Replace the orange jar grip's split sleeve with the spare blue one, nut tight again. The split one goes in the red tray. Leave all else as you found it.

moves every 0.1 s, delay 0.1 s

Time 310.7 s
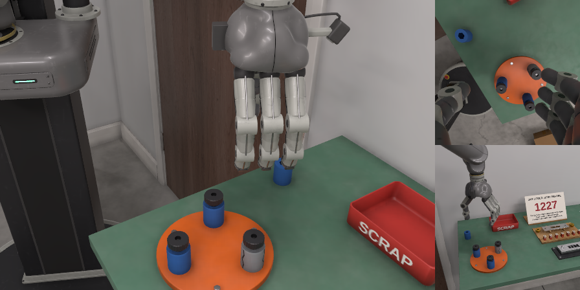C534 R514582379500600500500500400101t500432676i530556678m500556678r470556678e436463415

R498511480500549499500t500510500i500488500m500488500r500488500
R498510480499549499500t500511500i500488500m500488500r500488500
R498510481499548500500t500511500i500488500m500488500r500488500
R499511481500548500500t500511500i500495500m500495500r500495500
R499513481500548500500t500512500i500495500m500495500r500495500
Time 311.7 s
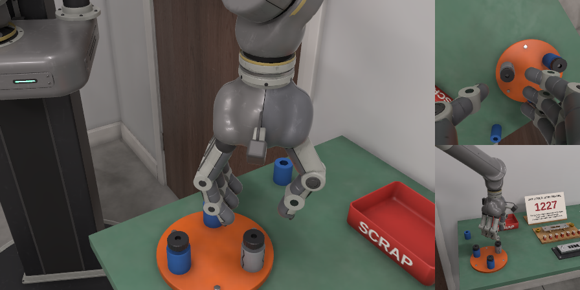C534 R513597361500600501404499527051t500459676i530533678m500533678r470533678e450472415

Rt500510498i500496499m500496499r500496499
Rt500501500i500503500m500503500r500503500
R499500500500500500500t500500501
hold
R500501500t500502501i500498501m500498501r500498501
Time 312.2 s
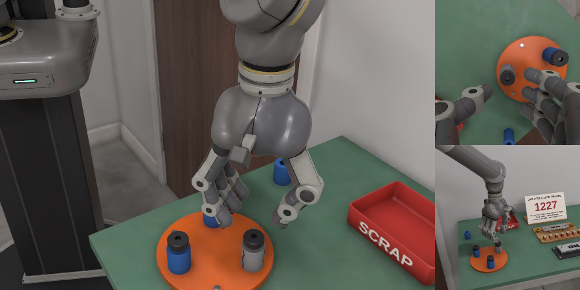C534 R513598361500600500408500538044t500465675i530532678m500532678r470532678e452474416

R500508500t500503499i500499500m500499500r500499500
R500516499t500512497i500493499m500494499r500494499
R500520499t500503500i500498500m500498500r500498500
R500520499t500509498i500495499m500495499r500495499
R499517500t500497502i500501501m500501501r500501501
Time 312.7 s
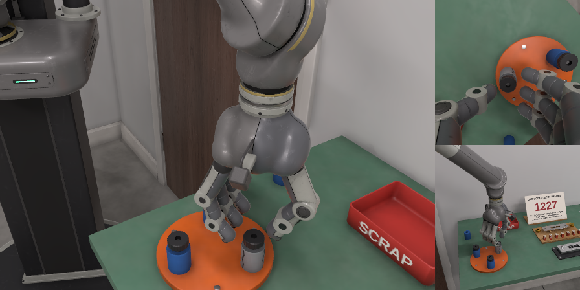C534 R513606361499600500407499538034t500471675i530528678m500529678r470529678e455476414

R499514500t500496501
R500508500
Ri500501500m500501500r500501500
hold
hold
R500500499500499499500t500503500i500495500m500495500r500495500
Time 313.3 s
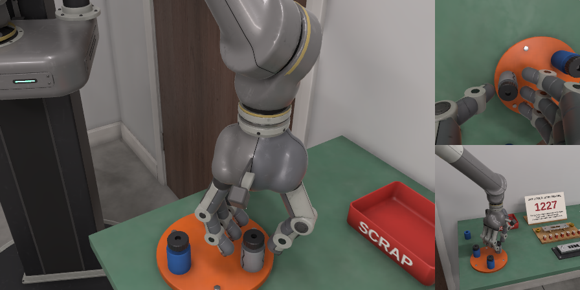C534 R513611361500600500407500538038t500468675i530529678m500530678r470529678e457479413

R501500498t500511500i500488500m500488500r500488500
R501499498500498500500
R501500500500497500500t500501499i500500499m500499499r500500499
R501500500500495500500t500502498i500502499m500497498r500502499
R501500500500492500500t500508496i500499498m500493496r500499498
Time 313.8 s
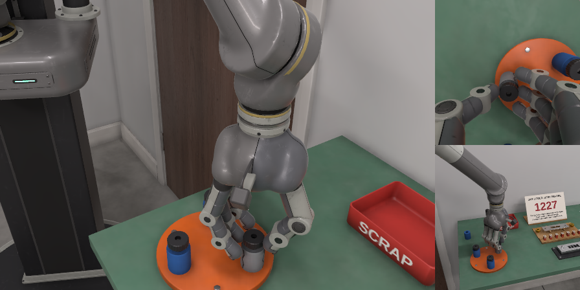C534 R513611360500600500406500535027t500476676i530520678m500525679r470520678e457479412

R501500500500484500500t500511496i500496498m500492497r500496498
R500499500500475500500m500492497
R500499500500462500500t500511497i500495499m500488497r500495499
R499499501500451500500t500510497
R499499501500448500500t500510497m500487497
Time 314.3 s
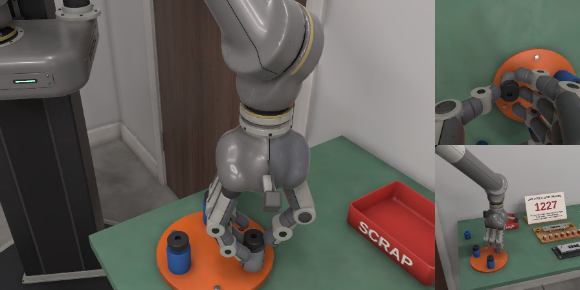C534 R514611360500600500400500493024t500479674i530517676m500526678r470518676e455479409

R498499500500447499500t500511496i500498500m500486497r500498500
R498499500500447499500i500498500r500498500
R498500500500447500500t500512496m500486496
R498500499500446500500i500498500
R498500499500446500500m500486496r500499500
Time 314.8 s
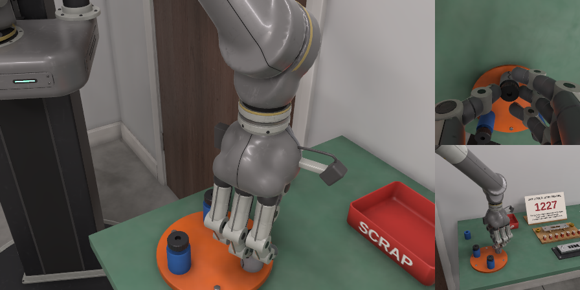C534 R513611361500600500455500411024t500479674i530514675m500525679r470514675e449478401

R498500498500447500500r500499500
R498500498500447500500
R498500498500447500500e487504481
R498500497501447501500
R499500497501447501500
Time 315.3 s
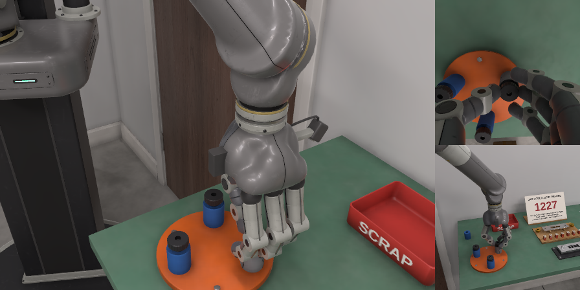C534 R512610361500600499554499416024t500478675i530512675m500525679r470513675e442478393

R499500497500447500500
R499500497500447500500
R500500497500447500500
R500500497500448500500t500513496i500499500m500485496r500499500
R500500497500449500500
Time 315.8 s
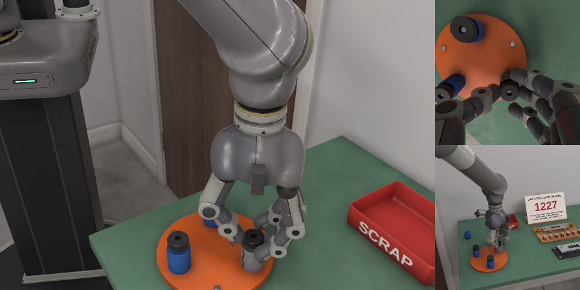C534 R512610361500600500600500504024t500479675i530512675m500525679r470513675e437481385

R501501498500449501500
R501501498500449501500t500513495i500499500m500483495r500499500
R502501499500449500500
R502501499500449500500
R501501500500450501500
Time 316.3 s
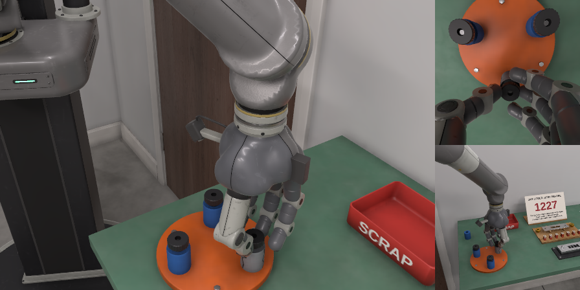C534 R512610360500600500550500586023t500480675i530511675m500526679r470511675e433485378

R501501500500451501500e492512485
R501501500500452500500
R501501501500452500500e489518480
R500501501500460500500e487522477
R500501500500479500500
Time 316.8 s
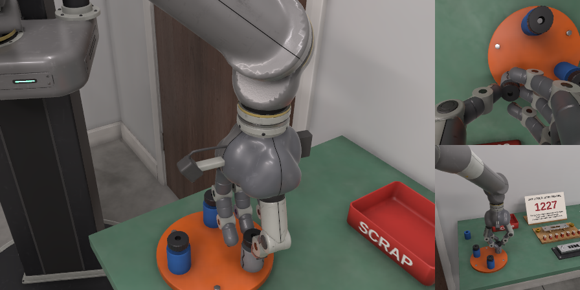C534 R513610360500600500458500591023t500480675i530511675m500526679r470511675e428492369

R499501501
hold
Rt500510496i500501500
Rt500506498m500489497
R498501502500501500500t500501500i500499500m500498500
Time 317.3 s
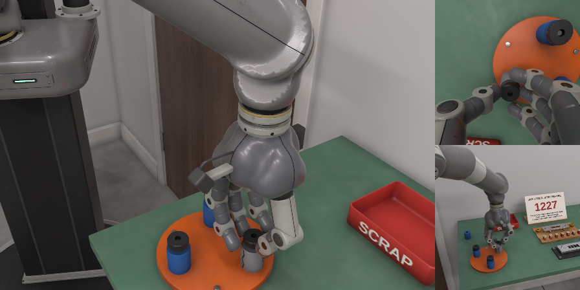C534 R513610360500600500442500581023t500480675i530511675m500526679r470511675e426495366

R498501502500504500500t500499500i500501500m500501500r500501500
R498501502500509500500t500498500i500503500m500503500r500503500
R499501502500516500500t500498499i500504500m500504500r500505500e500501500
R499501501500527500500t500495500i500510501m500506500r500510501
R499501501500538500500t500493500i500512502m500502499r500512502e507491510
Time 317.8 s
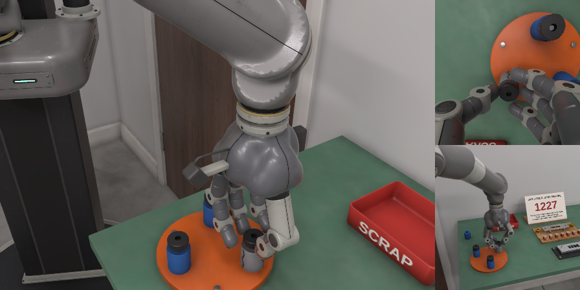C534 R513610360500600500454500589030t500476675i530513675m500529680r470514675e426494367

R499500501500547500500t500493500i500511502m500499499r500510502e518477525
R500499500500552500500t500497501i500507502m500497499r500507502e525470537
R501498499500553500500t500499500i500504501e520478531
R500498499500552500500
R499499499500551500500r500501500
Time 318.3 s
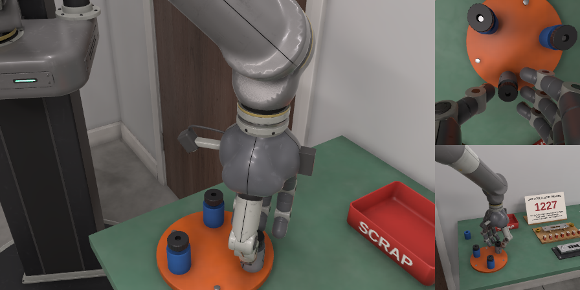C534 R513611360500600500541500591037t500469676i530527678m500529678r470527678e435484380

R500499500500551500500i500501500r500501500
R500499501500551500500
R500500500500551500500
R500500500500551500500
R500500500500553500500
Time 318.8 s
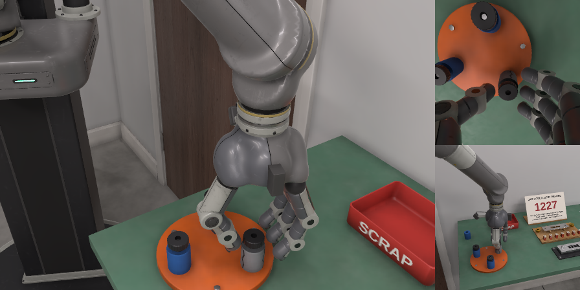C534 R513610360500600500599500514037t500469676i530528678m500529678r470528678e439481387

R500500500499554500500
R500500500499553500500
R499499501500553500500
R499499500500553499500
R500500500500554499500
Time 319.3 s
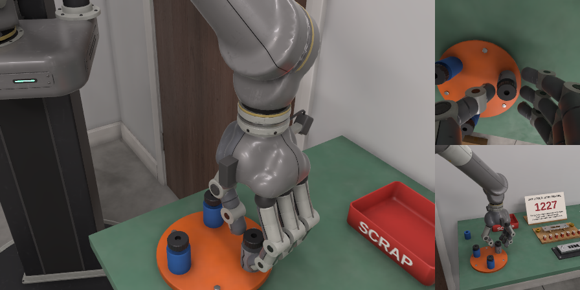C534 R513610360500600500562500422037t500469676i530528678m500529678r470528678e445478395

R500500500500554500500
R500500500500554500500
R500500500500555500500
R500499500500556500500
R500499500500556500500
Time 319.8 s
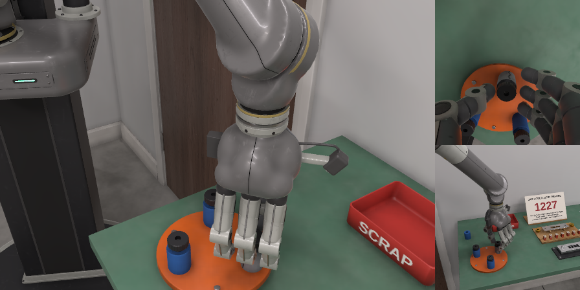C534 R513610360500600500462501408037t500469676i530528678m500529678r470528678e450478403

R500500501500556500500
R500501501500556500500
R500500500500556501500
R500500500500556501500
R500500500499549500500
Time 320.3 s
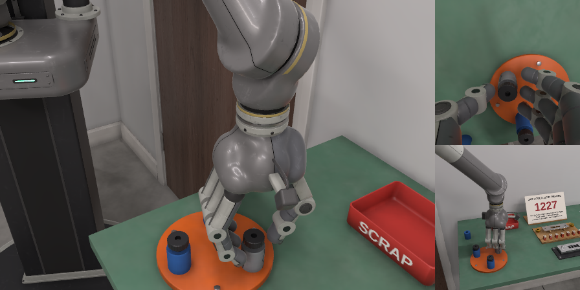C534 R513610360500600501400500493037t500469676i530528678m500529678r470528678e457479413

R499500500499527500500
R499500500500507500500
R500500500
hold
Rt500505500i500494500m500493499r500494500
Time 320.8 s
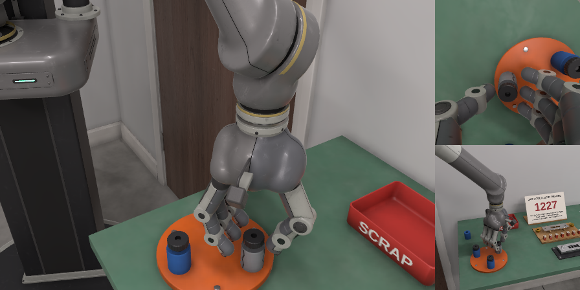C534 R513610360500600500407500538037t500469676i530528678m500529678r470528678e460480417

R501500500i500498500m500497500r500497500
R502500500500499500500t500504499i500498499m500497499
R502500500500498500500t500508498i500496499m500496499r500496499
R501500500500496500500t500511496i500494498m500492498r500494498
R500500500500494500500t500510497
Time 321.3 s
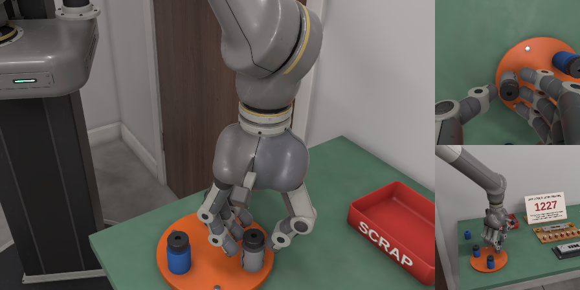C534 R513610360500600500407500536028t500475675i530524677m500526678r470524678e460480417

R500499500500491500500t500509497i500495499m500490498r500495499
R500499500500483500500t500508498
R500500500500472500500i500497500
R500500500500460500500t500508498m500489497r500498500
R499500501500451499500t500509497i500498500m500488497
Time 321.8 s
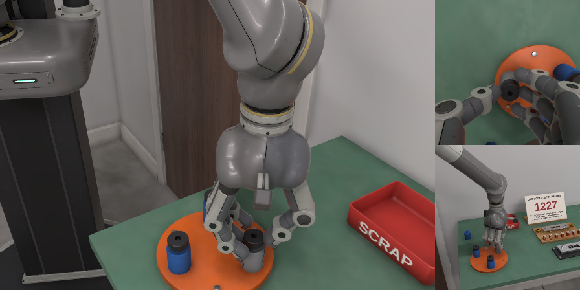C534 R514610360499600500400499507024t500479674i530517676m500526678r470517676e459479414

R499500500500447499500r500498500
R499500500500446500500m500487497
R499500500500447500500
R499500499500447500500
R499500499500447500500
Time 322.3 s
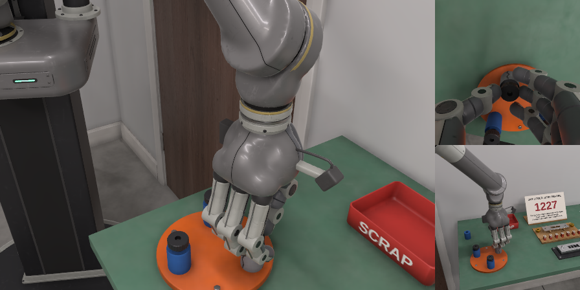C534 R513610361500600500441500419024t500479674i530515676m500526679r470515676e452478406

R499500499500447500500
R499500498501447500500
R499500498501446500500
R500500498500446500500
R500500498500447500500
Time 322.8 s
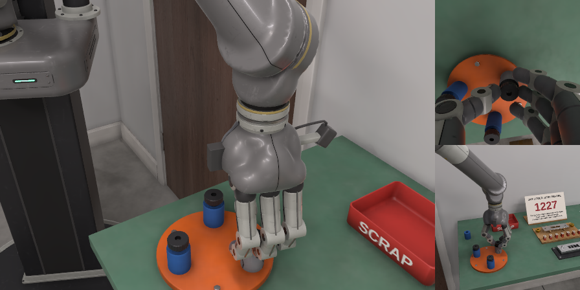C534 R513610361500600500540500408024t500478675i530515676m500525679r470515676e446478398

R500501498501447500500e488505481
R500501498501447500500
R501500498500447500500
R501501498500447500500
R501501498500446500500
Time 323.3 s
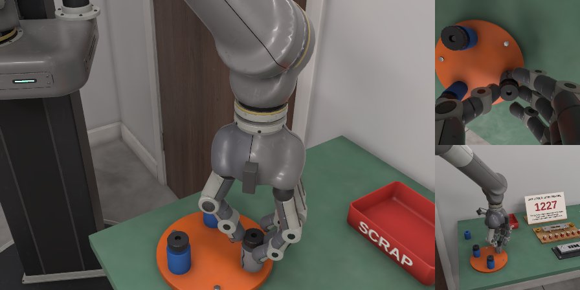C534 R512610361500600500599500488024t500478675i530515676m500525679r470515676e440479389

R501501499500447500500
R501501499500449500500
R501501499500449501500
R502501499500449501500
R501501500500449500500
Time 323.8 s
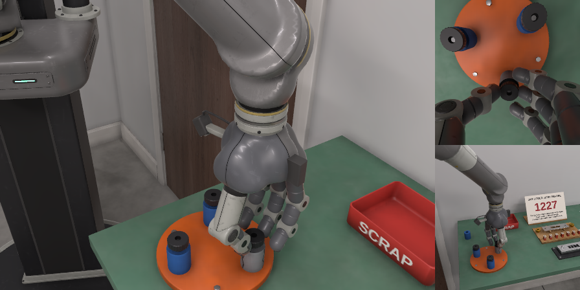C534 R512610360500600500562500578024t500478675i530515676m500525679r470515676e435483382

R501501500500449500500
R501501500500449501500
R501501500500450501500e493511487
R501501501500451500500e487517479
R500501501500467500500e489515481
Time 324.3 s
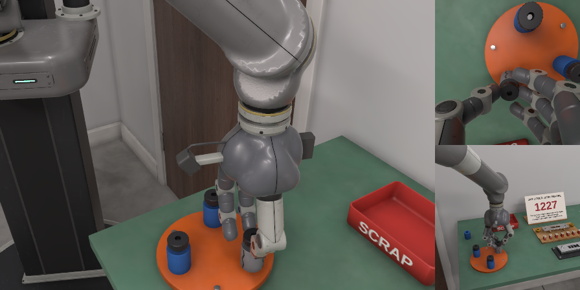C534 R513610360500600500468500595024t500478675i530515676m500525679r470515676e431487375

R500501500500488500500
R500501500500498500500
hold
Rt500509497i500499500m500489497r500499500
R499501501500501500500t500504499m500495499
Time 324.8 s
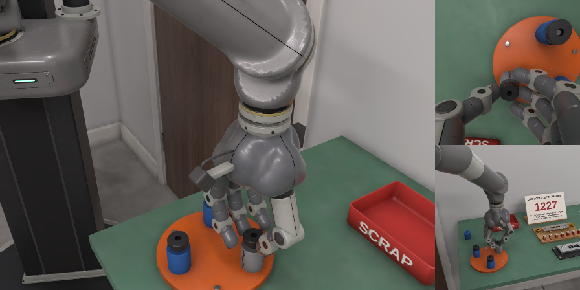C534 R513610360500600500441500581024t500478674i530515676m500526679r470515676e428491370

R499501502500503500500t500499500i500501500m500501500r500501500
R499501502500507500500t500498500i500503500m500502500r500503500
R499501501500511500500t500497500i500504500m500503500r500504500
R499501501500521500500t500497500i500505500m500504500r500505500
R499500501500533500500t500494500i500508501m500502500r500509501
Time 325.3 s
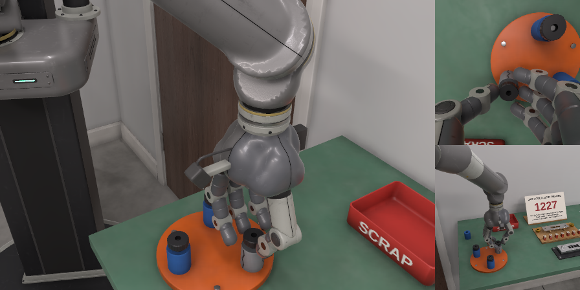C534 R513610360500600500450500587029t500475675i530517676m500527679r470517676e429490371

R500500501500542500500t500493500i500508501m500500499r500509501e512486519
R500499500500548500500i500507501r500507501e517482526
R501498500500551500500t500499500i500504501r500504501
R500499499500551500500t500501501
R499500499500551500500t500501501i500501501
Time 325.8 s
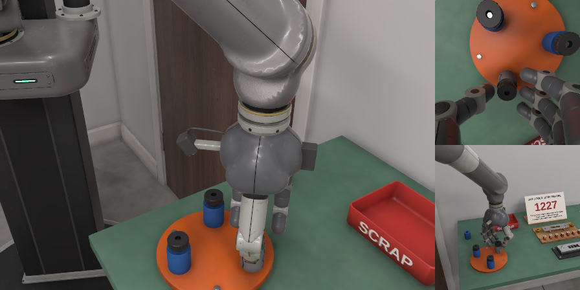C534 R513610361500600500530500595037t500468675i530527677m500529678r470527677e434484380

R500500500499551500500i500501501
R500499501500552500500
R500500500500552500500
R500500499500553500500
R500499500500554500500
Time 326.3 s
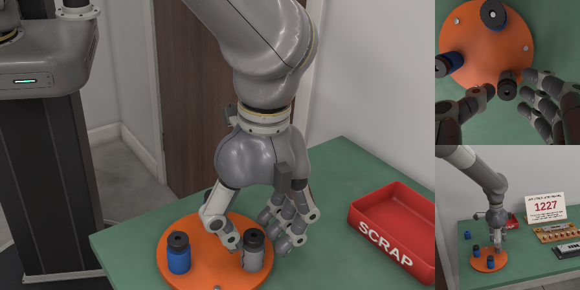C534 R513610360500600500597500526036t500469676i530528678m500529678r470528678e439481387

R499499500500554500500
R499500500500554500500
R500500500500554500500
R500499501499553500500
R500499501499554500500
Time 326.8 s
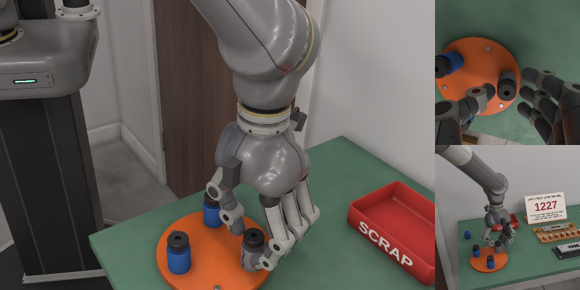C534 R513610360500600501570501429036t500469676i530528678m500529678r470528678e444479395

R500500500500555500500
R500500499500555500500
R500500500500556500500
R500500501500556500500
R500500500499556500500
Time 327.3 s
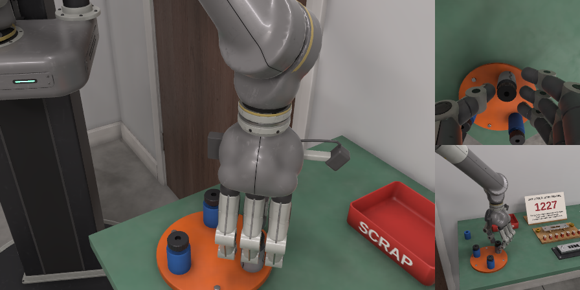C534 R513610360500600501470500405036t500469676i530528678m500529678r470528678e450478403

R500500500499556500500
R500500501500556500500
R500500500500556500500
R500500499500557500500
R500500500500555500500
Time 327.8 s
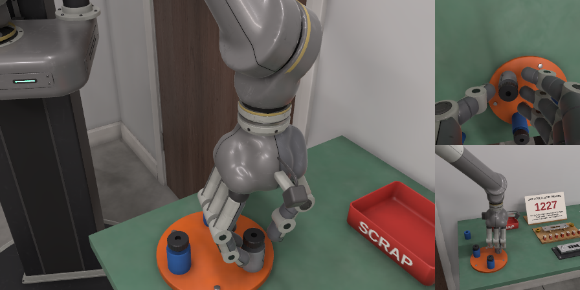C534 R513610360500600500401500484036t500469676i530528678m500529678r470528678e457479413

R500499501499536500500
R500499500499513500500
R499500500
hold
hold
